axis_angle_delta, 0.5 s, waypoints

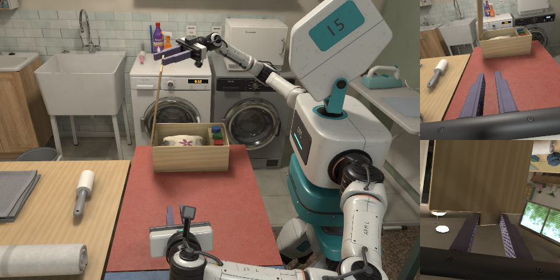R 608 -275 432, 72 69 -10, -69 71 -11, 42. L 512 269 204, 17 -94 -31, -98 -17 0, 20. Base. Camera 446 893 773, -2 -87 -50, -100 0 3

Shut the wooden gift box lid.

right position: -1.3 -0.1 -0.2; rotation: 0.07 -0.51 0.86 6.6; gripper: 3.8
left position: 0.1 -0.1 -0.1; rotation: 1.00 0.01 -0.08 0.6
base: 0.0 0.0 -0.1
